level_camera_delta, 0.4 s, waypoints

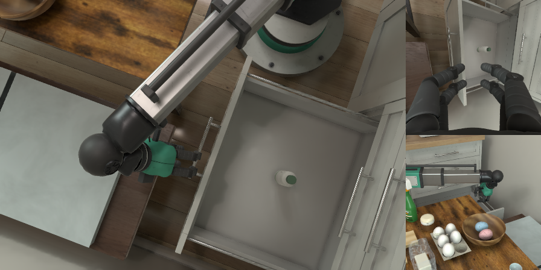R -40 756 3, 53 85 -3, 81 -52 -29, 28, tips 18 -23 146, 18 22 146, -18 22 146, -18 -22 147. Camera 1213, 0 100 8, 100 0 0

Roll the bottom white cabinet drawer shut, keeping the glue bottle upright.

R498500511500500500501t500500500i500500500m500500500r500500500
